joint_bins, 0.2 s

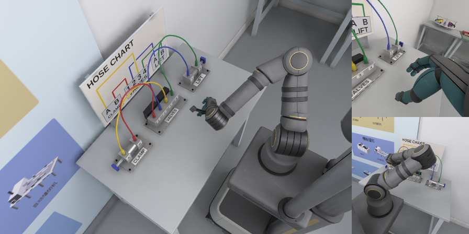R joints 68 51 94 142 80 -90 -6, 413 -16 181, 50 5 -87, 9 -100 -1, 49, tips 12 8 105, 20 70 105, 6 71 105. Torso joints 580. Base. Camera 110 510 1152, 33 -38 -86, -82 -56 -7

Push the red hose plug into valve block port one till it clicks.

129 128 129 129 128 128 128 157 128 128 128 128 128 128 128 128 128 128 128 128 128
